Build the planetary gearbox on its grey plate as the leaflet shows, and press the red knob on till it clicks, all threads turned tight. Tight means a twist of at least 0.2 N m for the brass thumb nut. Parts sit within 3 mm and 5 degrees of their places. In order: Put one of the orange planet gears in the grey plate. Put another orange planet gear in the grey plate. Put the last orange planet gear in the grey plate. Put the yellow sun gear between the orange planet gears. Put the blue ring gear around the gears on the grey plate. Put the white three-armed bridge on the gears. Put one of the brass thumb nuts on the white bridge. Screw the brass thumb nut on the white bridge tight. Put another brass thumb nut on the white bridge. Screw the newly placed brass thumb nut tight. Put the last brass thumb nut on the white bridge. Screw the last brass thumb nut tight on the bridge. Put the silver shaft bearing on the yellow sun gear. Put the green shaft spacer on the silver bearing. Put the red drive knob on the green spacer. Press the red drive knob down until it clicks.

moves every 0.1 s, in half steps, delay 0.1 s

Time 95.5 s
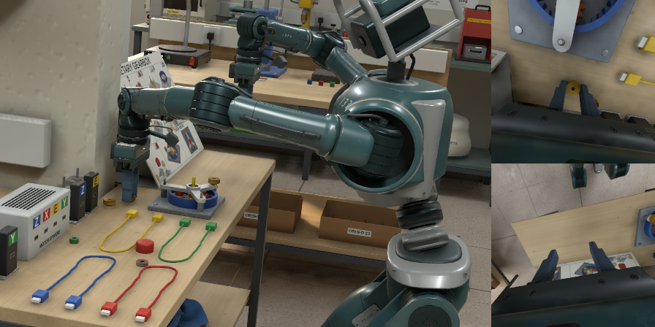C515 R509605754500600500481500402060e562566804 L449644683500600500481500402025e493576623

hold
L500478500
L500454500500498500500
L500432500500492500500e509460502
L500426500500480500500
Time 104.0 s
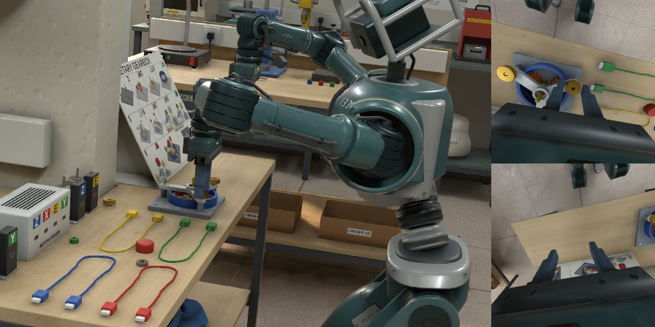C515 R509605754500600500481500402060e562566804 L489633667500600500490500401033e500569594

L500498500502394501500
L500500500502394501500e506482502
L500500500500394500500
L500498500500396500500
L500500500502396501500
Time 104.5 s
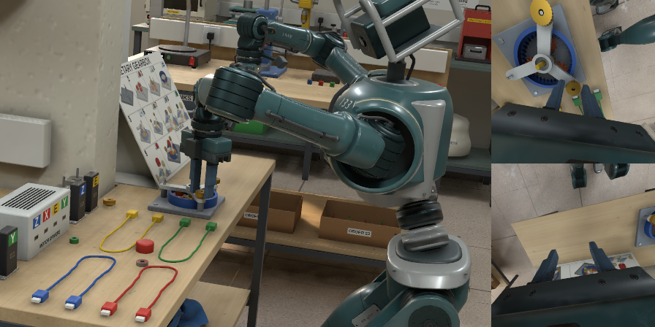C515 R509605754500600500481500402060e562566804 L489633667500600500583500445033e501564595

L500500500502396501500e505484504
L500500500500394500500
L500498500500394500500
L500500500500396500500e506480505
L500500500502396501500
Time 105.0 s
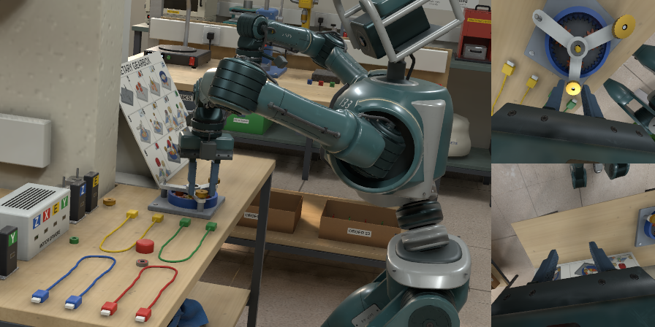C515 R509605754500600500481500402060e562566804 L489633667500600500596500529033e502561595

L500500500502396501500
L500500500500394500500e507480508
L500500500500396500500
L500500500500394500500
L500500500500396500500e508476509
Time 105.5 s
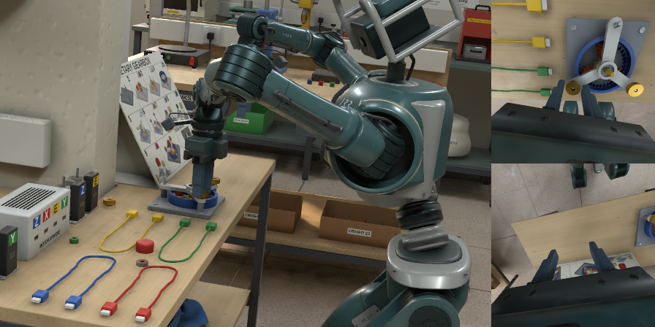C515 R509605754500600500481500402060e562566804 L489633668500600500529500596033e504555597

L500500500500396500500
L500500500502402501500
L500500500500438500500
hold
hold
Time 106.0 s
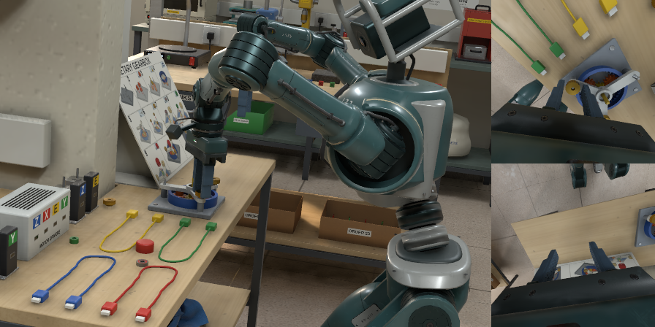C515 R509605754500600500481500402060e562566804 L489633668500600500454500589033e506550600

L500500500500500500467
hold
hold
hold
L500500500500508500500
